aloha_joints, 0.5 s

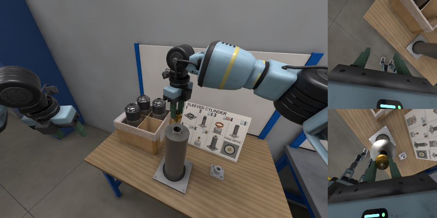R joints 117 14 -91 75 -77 96 -164, 512 -52 1158, 1 0 -100, 71 -70 1, 33. L joints 97 66 -67 122 85 -100 60, 420 323 1134, 26 3 -97, 11 -99 0, 66. Torso joints 500. Base. Camera 125 0 1443, 82 0 -57, 0 -100 0
[1.698, 1.153, -1.167, 2.125, 1.485, -1.741, 1.040, 0.60, 2.040, 0.249, -1.594, 1.307, -1.342, 1.675, -2.867, 0.30, 0.500, 0.000, 0.000, 0.000]

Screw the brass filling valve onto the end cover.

[1.699, 1.154, -1.166, 2.127, 1.486, -1.741, 1.041, 0.60, 1.994, 0.289, -1.614, 1.381, -1.378, 1.624, -2.840, 0.00, 0.500, 0.000, 0.000, 0.000]
